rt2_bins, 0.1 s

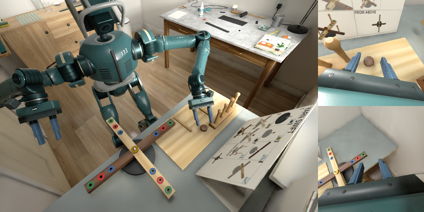R 434 -332 254, 68 -12 -72, -18 -98 -1, 43. L 559 266 67, 72 -19 -67, -26 -96 -1, 58. Base. Camera 849 -111 716, -58 27 -77, 48 88 -5

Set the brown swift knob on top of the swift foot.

0 128 128 128 128 128 128 156 128 128 127 128 128 128 121 128 128 128
